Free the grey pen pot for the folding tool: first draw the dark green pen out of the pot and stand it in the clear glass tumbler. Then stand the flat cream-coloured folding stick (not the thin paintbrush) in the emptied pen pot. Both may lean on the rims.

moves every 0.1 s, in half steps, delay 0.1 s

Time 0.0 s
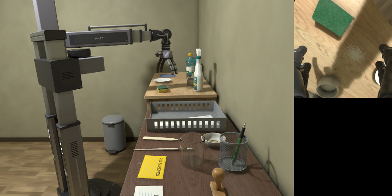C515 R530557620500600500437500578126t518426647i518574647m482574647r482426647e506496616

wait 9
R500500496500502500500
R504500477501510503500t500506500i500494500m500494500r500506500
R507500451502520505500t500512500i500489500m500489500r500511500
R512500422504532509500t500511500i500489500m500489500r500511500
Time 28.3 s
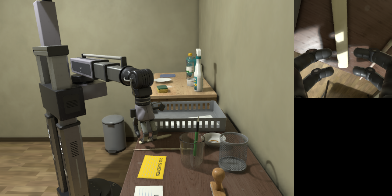C515 R492597446500600500540500408034t518475630i518525631m482525630r482475630e478536466

R500500500
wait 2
R500508500e500508500
R500520500e500520500
R500528500e500528500
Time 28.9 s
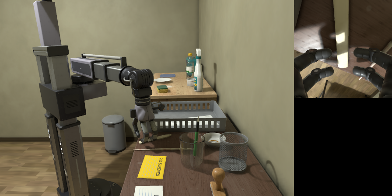C515 R492598446500600500540500408034t518475630i518525631m482525630r482475630e478538466

R500520500e500520500
hold
R500502500r500500501
Rm500500501
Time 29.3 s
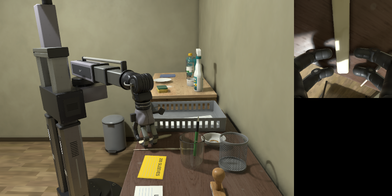C515 R492602446500600500540500408034t518475630i518525630m482525630r482475630e478540466

Rm500500502
Rt500500502i500500502r500499502
Rt500504501i500496501m500496501r500504501
R498502499
Ri500496501m500496501r500504501
Rt500502501i500496501m500496501r500504501
Rt500502501i500496501m500496501r500504501
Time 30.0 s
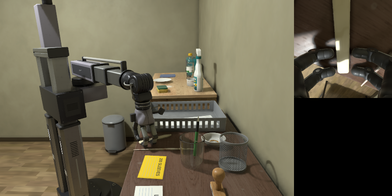C515 R492602446500600500540500408027t518479630i518521630m482521630r482479630e478540466

Rt500502501i500496501m500496501r500504501
Rt500503501i500496501m500496501r500504501
Rt500503501i500496501m500499501r500499501
Rt500503501i500499501m500501501
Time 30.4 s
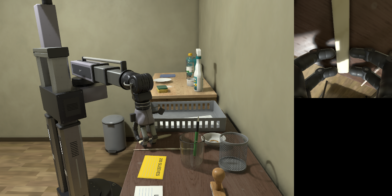C515 R491602446500600500540500408020t518481630i518518630m482518630r482482630e478540466

Rt500502499i500494498m500494498r500506498
Rt500507496i500487493m500487493r500514493
Rt500511494i500481489m500480489r500520489
Rt500511494
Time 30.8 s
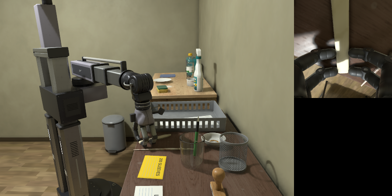C515 R492602446500600500540500408017t518483629i518516629m482516629r482483629e478540466

Rm500482490
hold
R500496500
R500484500e500484500
R500468500e500468500
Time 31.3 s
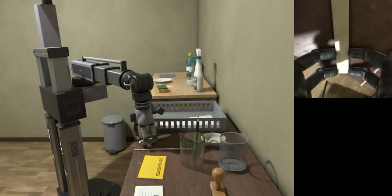C515 R491600446500600500540500408017t518483629i518516629m482516629r482483629e478539466

R500454500e500458500
R500450500e500456500
R500454500e500456500
R500468500e500468500
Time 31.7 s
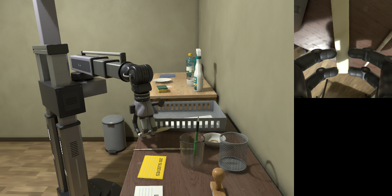C515 R491591446500600500540500408017t518483629i518516629m482516629r482483629e478529466

hold
hold
R500500488490498506500
R499496477478496515500
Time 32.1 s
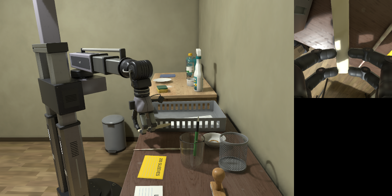C515 R491589444498600497541498409017t518483629i518516629m482516629r482483629e479528467

R498490467468496524500
R496480459459494528500
R496466454453492531500
R498452451450492532500
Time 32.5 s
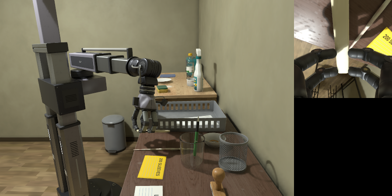C515 R490584435479592468547481414017t518483629i518516629m482516629r482483629e487528474

R502442451452490533500
R509430450453488535500
R518420451455486539500
R527414451459486541500
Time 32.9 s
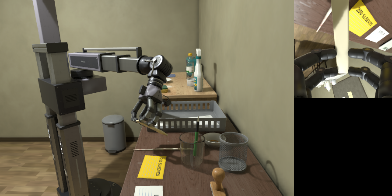C515 R492569423462568437561467428017t518483629i518516629m482516629r482483629e498528480

R540412456464484544500
R548410458466484545500
R555410462468484544500
R563412464471482543500
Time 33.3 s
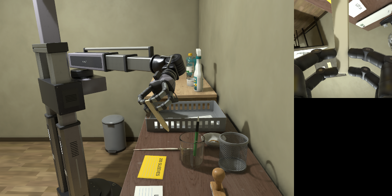C515 R502549413454535418579474445017t518483629i518516629m482516629r482483629e512528481

R570422466476482539500
R575428464478482536500
R586442461482480529500
R591462459488480521500
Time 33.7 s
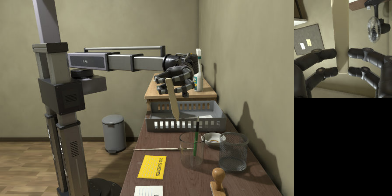C515 R519533405461509408591488460017t518483629i518516629m482516629r482483629e524528478

R595486457497480514500
R596508455507480508500
R595528457514482503500
R594540459521484500500
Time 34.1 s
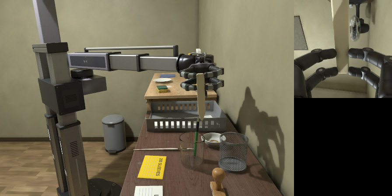C515 R541534396474511404596496473017t518483629i518516629m482516629r482483629e538528471

R585542463521486500500
R572538469518486501500
R555528476513490501500
R537520484512492500500
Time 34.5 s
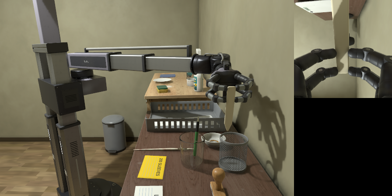C515 R557542389482523404598499482017t518483629i518516629m482516629r482483629e549528464

R518510492
hold
hold
hold
hold
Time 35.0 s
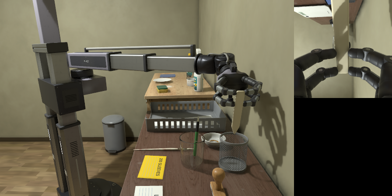C515 R559544388484526405599500484017t518483629i518516629m482516629r482483629e550527462

R500508500e502510501
R500522500e502524501
R500538500e502536501
R500550500e501542498
R500558500e501544498
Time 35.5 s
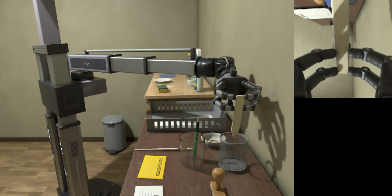C515 R559549388484526405599500484017t518483629i518516629m482516629r482483629e550535462

R500556500e501544498
R500550500e501544498
R500548500e501542498
R500548500e502544501
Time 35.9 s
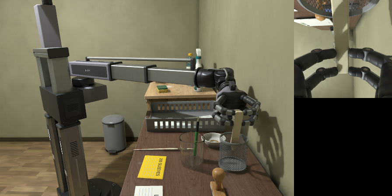C515 R559560388485528405599500484017t518483629i518516629m482516629r482483629e550545462

R500546500e502542501
R500540500e502542501
R500528500e502534501
hold
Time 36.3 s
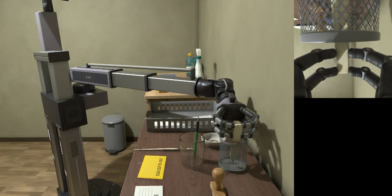C515 R559569388484526405599500484017t518483629i518516629m482516629r482483629e550554462

hold
R499498502t500509495i500484492m500484492r500518491
Rt500504498i500492497m500492497r500509496
Rt500499500i500499500m500499500r500501500
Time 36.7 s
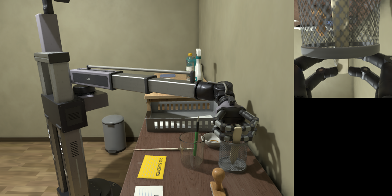C515 R559570388484526405599500484017t518483629i518516630m482516630r482483630e550554463

Ri500501500m500501500r500499500
Rt500498500i500502500m500502500r500498500
Rt500498499i500502499m500502499r500498499
Rt500496500i500504499m500503499r500496499
R501498503t500492501i500509500m500508500r500492500
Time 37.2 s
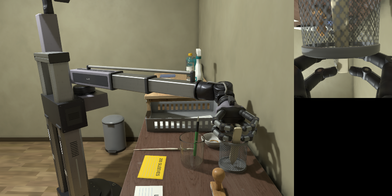C515 R559570388484526405599500484022t518480629i518518629m482519629r482481630e550554463

R501484503492498502500i500508501m500508501r500493501
R500466504483496506500i500506501r500495501
R497450510476494510500
R497436514469494510500
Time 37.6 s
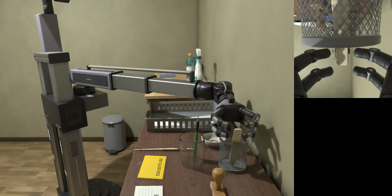C515 R559565389486517403599502486038t518472630i518526630m482526630r482474630e548554465

R495424520465494510500t500495501i500506501m500506501r500494501
R495420529461494508500t500492506i500511508m500511508r500489508
R491430545466498504500t500491508
R488442558470502500500
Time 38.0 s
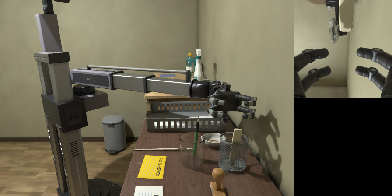C515 R558548394490491401599505489053t519466634i518535635m482535635r482465635e545554472

R490454563477504496500
R490468559484506496500
R493480542490506497500
R496486528492504498500
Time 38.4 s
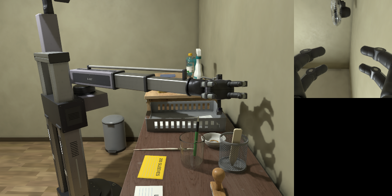C515 R556539407486476404599501485060t519462639i518538638m482538638r482462638e544554482

R498492515
hold
hold
hold
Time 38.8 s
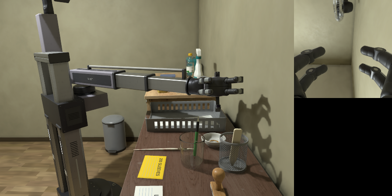C515 R555538410485474405599500484060t519462639i518538638m482538638r482462638e545554483

hold
hold
hold
hold
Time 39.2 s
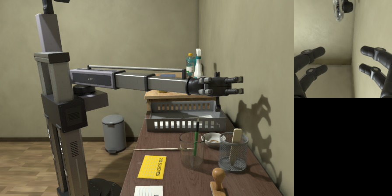C515 R555538410485474405599500484060t518462639i518538638m482538638r482462638e545554483

hold
hold
hold
hold
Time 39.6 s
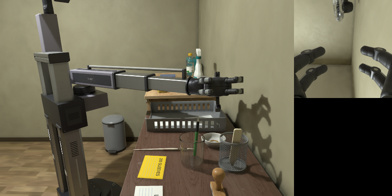C515 R555538410485474405599500484060t518462639i518538638m482538638r482462638e545554483

done
